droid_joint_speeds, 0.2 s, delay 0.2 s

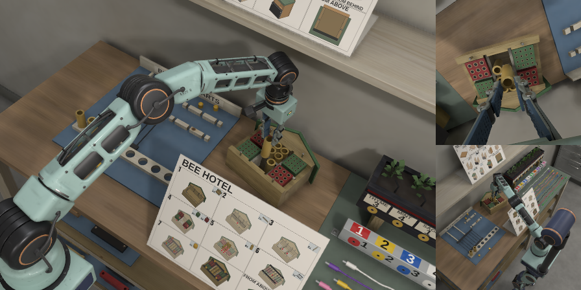R joints 8 61 -33 47 31 70 -19, 698 -242 187, 14 -4 -99, 23 97 -1, 26. Torso joints 447. Base. Camera -168 -488 1201, 57 27 -78, 53 -84 9

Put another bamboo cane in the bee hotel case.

[0.00, 0.04, 0.02, 0.05, 0.01, -0.08, -0.01, 0.88, 0.000, 0.000, 0.000, 0.00]
